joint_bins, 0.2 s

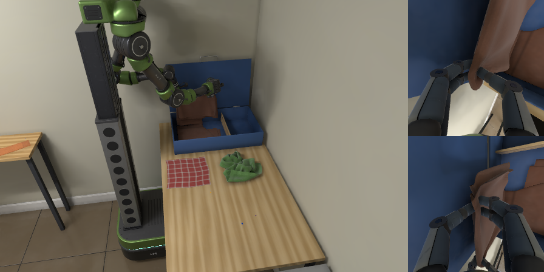R joints -38 25 61 74 -52 96, 502 291 1050, 1 57 -82, 0 -82 -57, 2, tips 0 -8 141, 12 11 145, -12 11 145. L joints -5 -36 133 -2 -81 95, 297 298 1050, 21 64 -74, 17 -77 -62, 1, tips 0 8 141, 12 -11 146, -12 -10 145. Torso joints 839. Base. Camera 188 -1441 1963, 13 80 -59, 99 -16 -1

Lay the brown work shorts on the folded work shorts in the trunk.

131 126 124 132 127 120 0 128 128 128 128 128 128 128 128 128 119 129 122 128 132 137 0 128 128 128 128 128 128 128 128 128 128 128 128 128
